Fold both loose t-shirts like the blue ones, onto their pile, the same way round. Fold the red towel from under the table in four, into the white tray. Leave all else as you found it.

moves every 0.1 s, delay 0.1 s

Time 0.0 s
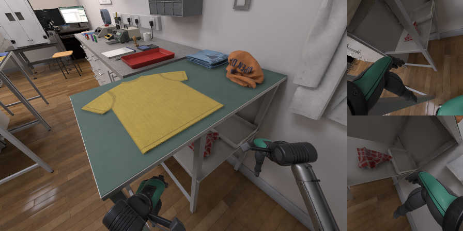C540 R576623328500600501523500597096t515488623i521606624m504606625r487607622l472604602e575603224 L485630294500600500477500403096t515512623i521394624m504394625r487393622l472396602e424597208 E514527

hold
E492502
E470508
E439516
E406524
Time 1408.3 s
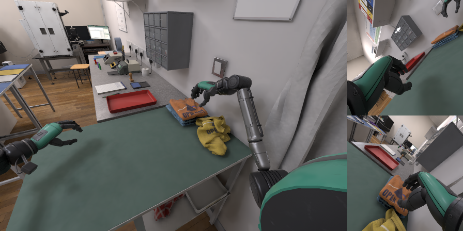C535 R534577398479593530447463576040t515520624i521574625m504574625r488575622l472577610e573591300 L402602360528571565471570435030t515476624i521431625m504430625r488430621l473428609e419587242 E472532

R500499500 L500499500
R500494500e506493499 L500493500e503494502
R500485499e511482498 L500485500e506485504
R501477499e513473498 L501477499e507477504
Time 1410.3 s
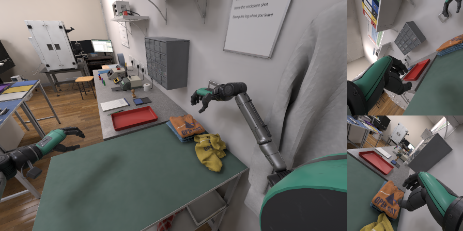C532 R534581400482593531454465582040t515520624i521574625m504574625r488575622l472577610e582588300 L400604364528571565471571435030t515476624i521431625m504430625r488430621l473428609e422585250 E472532

R513508486498516499500
R513509486497516499500
R512509486497517499500
R512509486497517499500
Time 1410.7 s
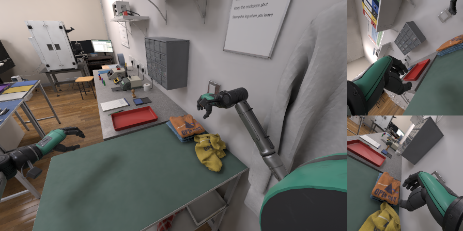C532 R540586394491595531476468592040t515520624i521574625m504574625r488575622l472577610e583592293 L400604364528571565471571435030t515476624i521431625m504430625r488430621l473428609e422585250 E472532

R513509487497516498500
R515513488497516499500
R517518489497516500500
R518520489497516500500
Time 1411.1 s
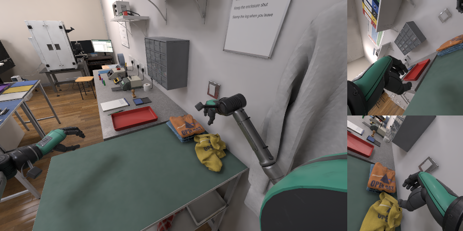C532 R546590389498596528497472596040t515520624i521574625m504574625r488575622l472577610e582595289 L400604364528571565471571435030t515476624i521431625m504430625r488430621l473428609e422585250 E472532

R518520489497516500500
R518521490497516500500
R518521490497516499500
R517521489497516499500
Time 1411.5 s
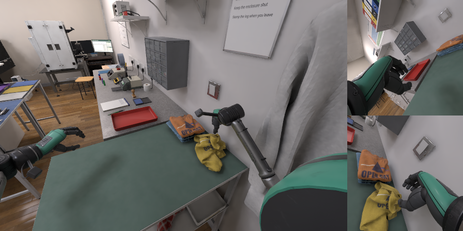C532 R554600385504597524520476595040t515520624i521574625m504574625r488575622l472577610e581599283 L400604364528571565471571435030t515476624i521431625m504430625r488430621l473428609e422585250 E472532

R516519490497514500500
R510511494499509500500
R504504498
hold
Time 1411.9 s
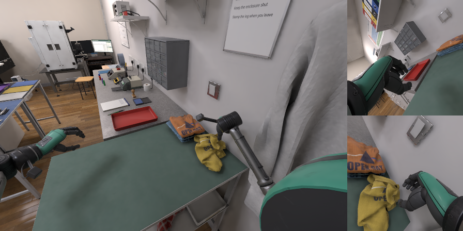C532 R560607381508598520536479591040t515520624i521574625m504574625r488575622l472577610e579602279 L400604364528571565471571435030t515476624i521431625m504430625r488430621l473428609e422585250 E472532

hold
R501511500498505501500
R502523501496511502500
R502528501496514502500
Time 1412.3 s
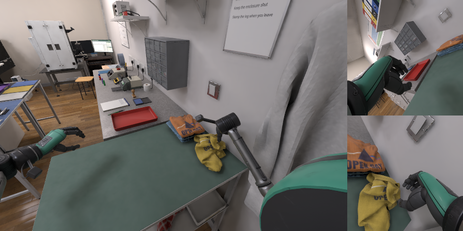C532 R560612381508598516544482588040t515520624i521574625m504574625r488575622l472577610e576602279 L400604364528571565471571435030t515476624i521431625m504430625r488430621l473428609e422585250 E472532

R502527501496513502500 L500500500
R501522500498508501500
R500516500
R500513499
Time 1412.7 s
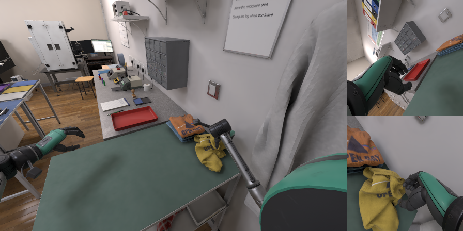C532 R561622381508599512555486582040t515520624i521574625m504574625r488575622l472577610e572604278 L400604364528571565471571435030t515476624i521431625m504430625r488430621l473428609e422585250 E472532

R501513499
R500513500
R500512500e503500498
R500507500
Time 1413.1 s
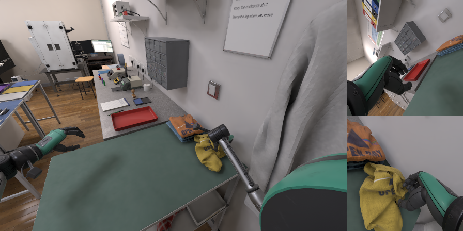C532 R561627381508599512555486582040t515520624i521574625m504574625r488575622l472577610e572605277 L400604364528571565471571435030t515476624i521431625m504430625r488430621l473428609e422585250 E472532

hold
R500500500
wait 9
Rt500501500l500501500
Rt500503500i500499500r500495500l500495500
Rt501507499i500497500m500498500
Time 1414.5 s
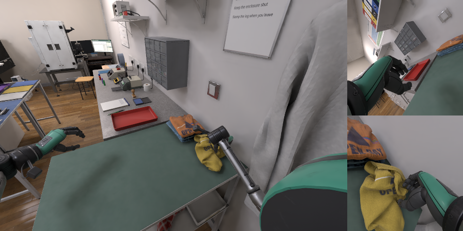C532 R561628381508599512555485582039t515520624i521574625m504574625r488574622l472577610e573604277 L400604364528571565471571435030t515476624i521431625m504430625r488430621l473428609e422585250 E472532

Rt500502500i500499500m500499500r500497500l500497500
Rt500506499i500497500m500498500r500497500l500497500
Rt500500501m500498500r500499500l500499500
Rt500502500m500499500r500498500l500497500
Rt501508498i500495499m500497499r500497500l500497500
Rt500502500i500499500m500499500r500499500l500499500
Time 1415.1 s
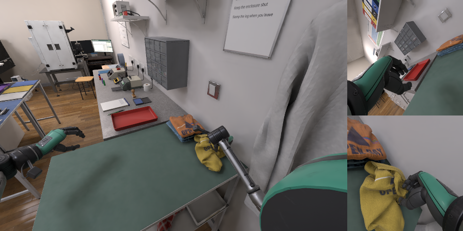C532 R561628381508599512555485582028t516527624i521569625m504571625r488568622l472569610e573604277 L400604364528571565471571435030t515476624i521431625m504430625r488430621l473428609e422585250 E472532

Rt500506499i500497500m500498500r500498500l500498500
Rt499497502i500500501r500501500l500500499
Rt499500500r500498500l500498500
Rt500506498i500496499m500497499r500497500l500497500
Rt501516495i500491498m500495499r500496500
Rt502516495i500491497m500495499
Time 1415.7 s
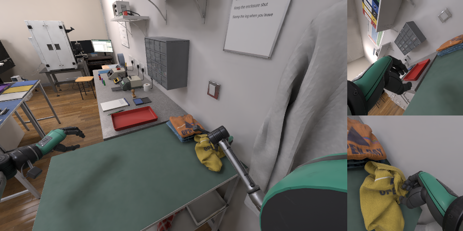C532 R561628381508599512555485582018t515533623i521565625m504568624r488565622l472566609e573604277 L400604364528571565471571435030t515476624i521431625m504430625r488430621l473428609e422585250 E472532

Rt502518494i499490497m500495499
R500501500t502513495i499492498m500495499r500498500l500498500
Rt501511495i500492498m500495499r500498500l500497500
Rt501512495i500490497m500496499r500497500l500497500
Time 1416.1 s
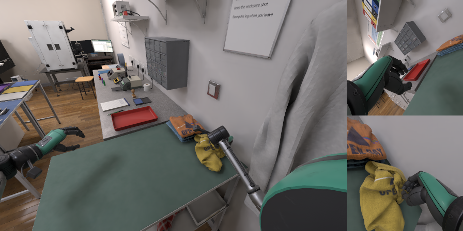C532 R561628381508599512555485582000t516546619i520560623m504562623r488563622l472565609e573604277 L400604364528571565471571435030t515476624i521431625m504430625r488430621l473428609e422585250 E472532

Rm500496500r500497500l500497500
Rt501513494i499489496m500497499
Ri499488496m500497499r500498500l500498500
Rt502513494m500497499r500498500l501498500
Ri500487496
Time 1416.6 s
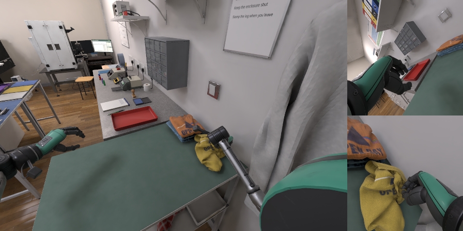C532 R561628381508599512555485582000t516547620i520560624m504558623r488558622l472560609e573604277 L400604364528571565471571435030t515476624i521431625m504430625r488430621l473428609e422585250 E472532

Rt502514494
Ri499486495m500497499r500499500l500499500
Rt501515493i499486495r500498500l500498500
Rm501496499
hold
Ri499485495r500499500l500499500
hold
Rt501516492
Ri499485494m500496498r500499500l500499500
hold
R500498499
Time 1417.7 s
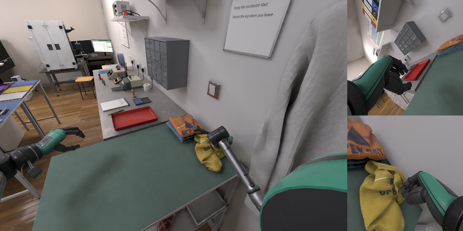C532 R561628381508599512555485582000t517547621i522559625m504557624r488554622l473556609e573604277 L400604364528571565471571435030t515476624i521431625m504430625r488430621l473428609e422585250 E472532

R499490498
R498481498500499499500
R498477498501499499500
R499477497501499500500
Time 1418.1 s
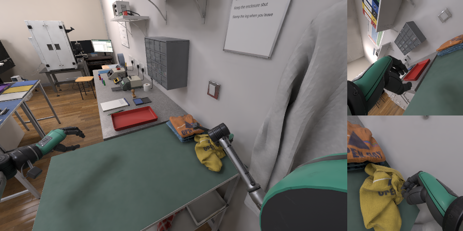C532 R560623381509599513554485583000t517547621i522559625m504557624r488554622l473556609e573604277 L400604364528571565471571435030t515476624i521431625m504430625r488430621l473428609e422585250 E472532

R499477497501499500500
R499478497501499499500
R498478498501499499500
R498480498
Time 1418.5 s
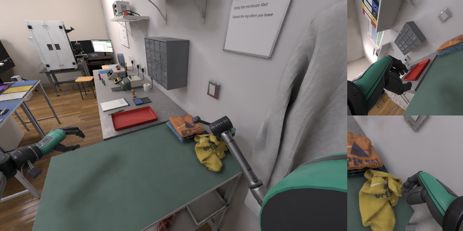C532 R560612379509598515552483583000t517547621i522559625m504557624r488554622l473556609e574603279 L400604364528571565471571435030t515476624i521431625m504430625r488430621l473428609e422585250 E472532

R499488498500499500500
hold
hold
R500500500
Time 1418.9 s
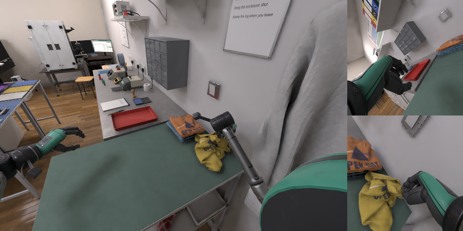C532 R559609379509598515552482584000t517547621i522559625m504557624r488554622l473556609e574603280 L400604364528571565471571435030t515476624i521431625m504430625r488430621l473428609e422585250 E472532

hold
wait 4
R494487497502498499500
R487474494503495498500
R484469493504494498500e504496507
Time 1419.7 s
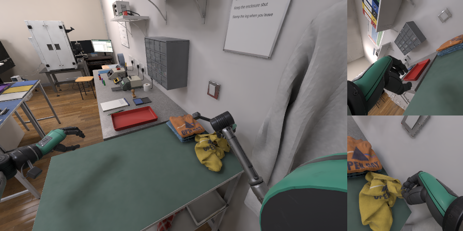C532 R558605378510598517550480585000t517547621i522559625m504557624r488554622l473556609e574603281 L400604364528571565471571435030t515476624i521431625m504430625r488430621l473428609e422585250 E472532

R485470493504495498500
R486471493504495498500
R485471494504494498500
R485470494504494498500
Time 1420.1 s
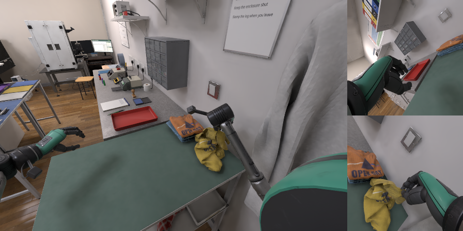C532 R551592375511596524542474587000t517547621i522559625m504557624r488554622l473556609e574601285 L400604364528571565471571435030t515476624i521431625m504430625r488430621l473428609e422585250 E472532

R485470493504495498500
R485471493504495498500
R485471493504494498500
R483472494504493499500
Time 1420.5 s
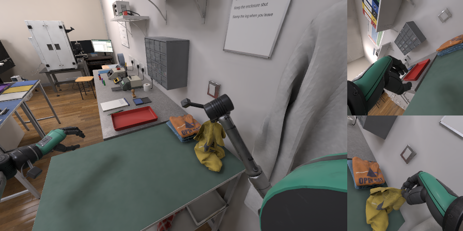C532 R545581373512595530534467588000t517548621i522559625m504557624r488554622l473556609e573599289 L400604364528571565471571435030t515476624i521431625m504430625r488430621l473428609e422585250 E472532

R480473495505491500500
R479474495506490500500e498494511
R479474495506490500500e498493512
R479474495505490500500
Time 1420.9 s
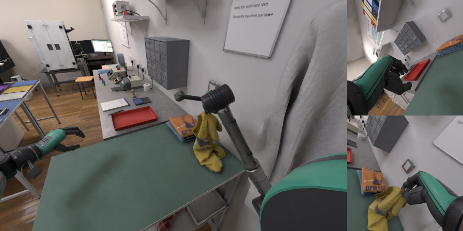C532 R537569371509592539523460589000t517548621i522559625m504557624r488554622l473556609e572597294 L400604364528571565471571435030t515476624i521431625m504430625r488430621l473428609e422585250 E472532

R479474495505490500500
R479474495506490500500
R479474495506490500500
R479474495506490500500
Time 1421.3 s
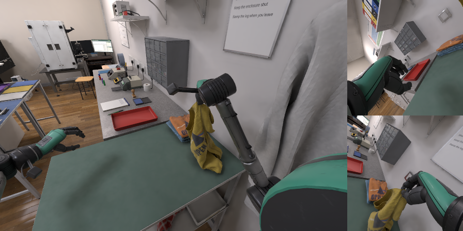C532 R527557369503588547509453588000t517548621i522559625m504557624r488554622l473556609e569594300 L400604364528571565471571435030t515476624i521431625m504430625r488430621l473428609e422585250 E472532

R479474494506490500500
R479475494505490500500t502516492
R479475495505490500500
R479474496506491499500
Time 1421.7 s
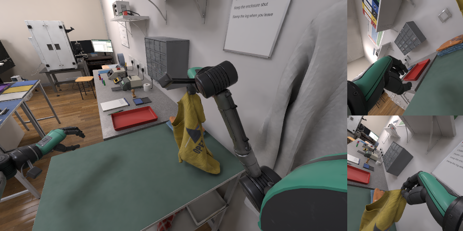C532 R517544367495583555494445583000t517548621i522559625m504557624r488554622l473556609e563589307 L400604364528571565471571435030t515476624i521431625m504430625r488430621l473428609e422585250 E472532

R480474495506490500500
R479476491504489501500
R479478488503488501500
R479479487503488502500
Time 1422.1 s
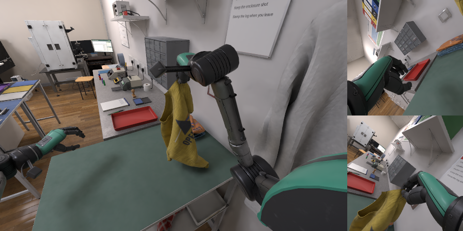C532 R508535364487579559483439578000t517548621i522559625m504557624r488554622l473556609e559586311 L400604364528571565471571435030t515476624i521431625m504430625r488430621l473428609e422585250 E472532

R479480486503488502500
R478479486503488502500
R478479487503488502500
R479479487503487502500
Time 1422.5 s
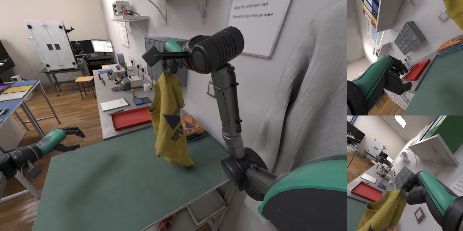C532 R497524358473576559470435570000t516548621i522559625m504557623r488554622l473556609e550581316 L400604364528571565471571435030t515476624i521431625m504430625r488430621l473428609e422585250 E472532

R479479487503487501500
R479479487502488501500
R478479487502488502500
R478480487503488502500
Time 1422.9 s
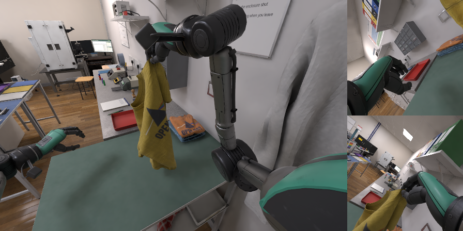C532 R488516353463574557460432562000t516548621i522559625m504557623r488554622l473556609e545577318 L400604364528571565471571435030t515476624i521431625m504430625r488430621l473428609e422585250 E472532

R480481488503488502500
R488488493
R497495497501498501500
hold
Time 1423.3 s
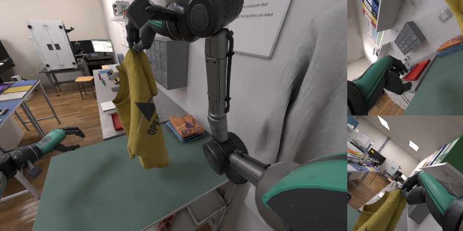C532 R480509348453571553453429553000t516548621i522559625m504557623r488554622l473556609e539572320 L400604364528571565471571435030t515476624i521431625m504430625r488430621l473428609e422585250 E472532

R501500500
hold
E506498
E527489
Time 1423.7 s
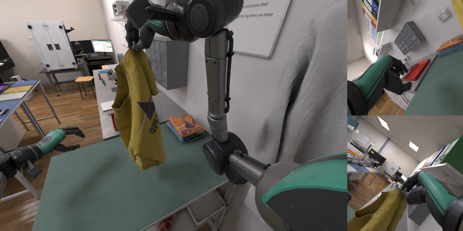C532 R480509348452570553453429552000t516548621i522559625m504557623r488554622l473556609e539572320 L400604364528571565471571435030t515476624i521431625m504430625r488430621l473428609e422585250 E472532

E555477
E578466
E581465
E562473
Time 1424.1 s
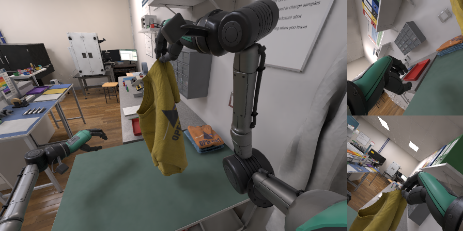C528 R502511350463570561463429560000t516548621i522559625m504557623r488554622l473556609e555574311 L426606381540571558460571441030t515476624i521431625m504430625r488430621l473428609e427586264 E483527

hold
hold
hold
hold
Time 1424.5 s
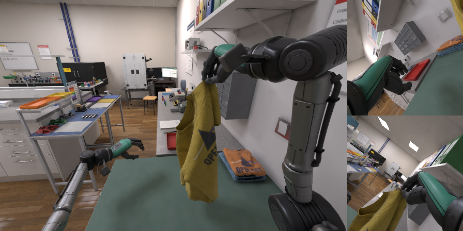C523 R528513347477570567477429566000t516548621i522559625m504557623r488554622l473556609e572576298 L460608393551571549449571451030t515476624i521431625m504430625r488430621l473428609e436588279 E495522

hold
hold
hold
hold
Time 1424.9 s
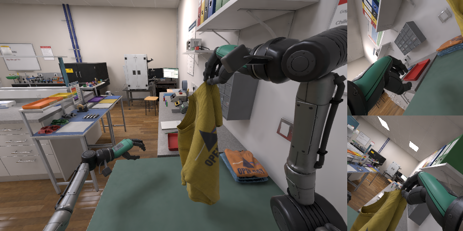C523 R528513347477570567477429566000t516548621i522559625m504557623r488554622l473556609e572576298 L461608393551571549448571451030t515476624i521431625m504430625r488430621l473428609e437589279 E495522

hold
hold
hold
hold
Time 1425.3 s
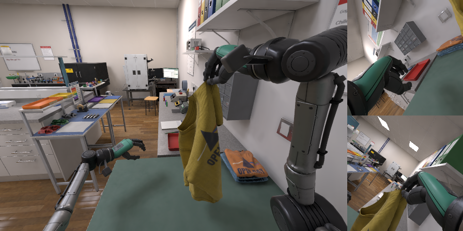C523 R528513347477570567477429566000t516548621i522559625m504557623r488554622l473556609e572576298 L461608393551571549448571451030t515476624i521431625m504430625r488430621l473428609e437589279 E495522

hold
hold
hold
hold
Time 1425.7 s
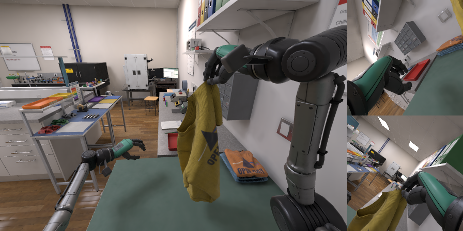C523 R528513347477570567477429566000t516548621i522559625m504557623r488554622l473556609e572576298 L461608393551571549448571451030t515476624i521431625m504430625r488430621l473428609e437589279 E495522

hold
hold
hold
hold
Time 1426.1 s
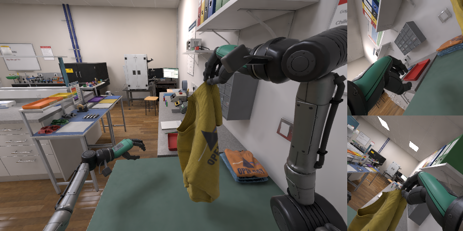C523 R528513347477570567477429566000t516548621i522559625m504557623r488554622l473556609e572576298 L461608393551571549448571451030t515476624i521431625m504430625r488430621l473428609e437589279 E495522

hold
hold
hold
hold
